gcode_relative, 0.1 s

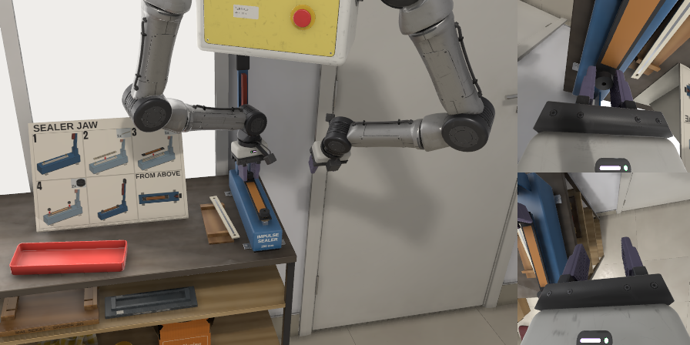R 297 -79 172, 51 28 -81, 49 -87 0, 53. L 296 137 107, 0 0 -100, -64 76 0, 26. Base. Camera -1198 -265 979, 85 21 -49, 26 -97 3

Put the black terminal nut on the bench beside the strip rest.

T2 G91 G1 X0.4 Y-0.1 Z0.0 A-0.1 B0.2 C12.3 S15.7
